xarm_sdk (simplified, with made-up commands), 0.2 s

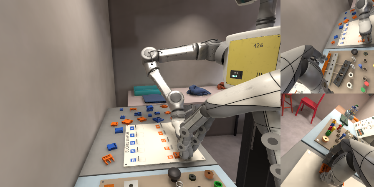R 451 22 824, -1 1 -100, 27 96 0, 21, tips 15 31 134, 25 68 136, 5 69 135, -11 46 61. L 602 343 1066, 0 0 -100, -50 86 0, 104, tips 9 10 133, 25 -112 135, 6 -113 135, -11 -113 131. Base. Camera 788 488 1224, -29 -93 -23, -95 30 -4
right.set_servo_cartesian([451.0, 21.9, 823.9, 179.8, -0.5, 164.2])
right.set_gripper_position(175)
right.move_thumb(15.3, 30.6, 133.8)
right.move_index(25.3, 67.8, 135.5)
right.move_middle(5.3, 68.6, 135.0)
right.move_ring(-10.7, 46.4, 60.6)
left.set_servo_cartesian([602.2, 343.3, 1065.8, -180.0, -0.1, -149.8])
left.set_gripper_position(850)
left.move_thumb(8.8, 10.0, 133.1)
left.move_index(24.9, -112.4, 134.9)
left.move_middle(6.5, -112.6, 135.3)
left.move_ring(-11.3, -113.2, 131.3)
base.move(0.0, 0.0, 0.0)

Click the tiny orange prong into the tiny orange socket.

right.set_servo_cartesian([451.0, 21.8, 823.6, 179.8, -0.6, 164.2])
right.set_gripper_position(67)
right.move_thumb(15.8, 36.1, 132.3)
right.move_index(25.2, 64.9, 134.5)
right.move_middle(5.4, 66.1, 134.0)
right.move_ring(-10.7, 45.8, 60.7)
left.set_servo_cartesian([602.1, 343.4, 1065.8, -180.0, -0.1, -149.8])
base.move(-0.2, 0.0, 0.0)
